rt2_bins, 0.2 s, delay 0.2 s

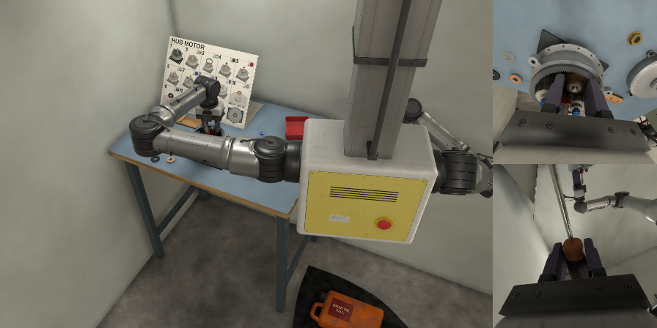R 454 -27 1008, -2 100 0, -100 -2 0, 31. L 419 499 916, 0 0 -100, -2 -100 0, 34. Base. Camera -793 140 1922, 71 14 -69, 15 -99 -4

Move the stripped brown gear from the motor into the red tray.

0 128 128 128 128 128 128 187 128 128 128 128 128 128 254 128 128 128
